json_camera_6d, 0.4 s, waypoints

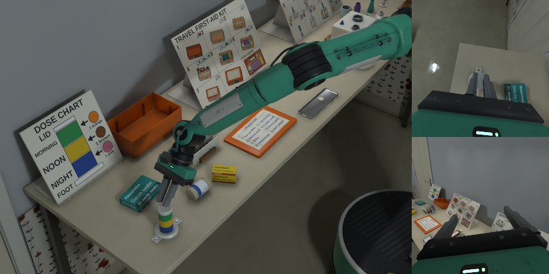R 660 -676 2054, -99 0 14, 7 -87 50, 110. L -119 179 1614, -36 91 22, -75 -42 51, 14. Base. Camera 1319, -1 -76 -65
{"right": {"position": [0.660, -0.676, 2.054], "rotation": [-0.116, -0.501, -0.857, 0.069, -0.865, 0.497], "gripper": 0.110}, "left": {"position": [-0.119, 0.179, 1.614], "rotation": [-0.556, -0.019, -0.831, -0.750, -0.419, 0.512], "gripper": 0.014}, "base": [0.000, 0.000, 0.000]}

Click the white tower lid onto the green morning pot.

{"right": {"position": [0.661, -0.676, 2.054], "rotation": [-0.114, -0.502, -0.857, 0.069, -0.865, 0.497], "gripper": 0.110}, "left": {"position": [-0.107, 0.112, 1.575], "rotation": [-0.556, -0.018, -0.831, -0.750, -0.419, 0.511], "gripper": 0.054}, "base": [0.000, 0.000, 0.000]}
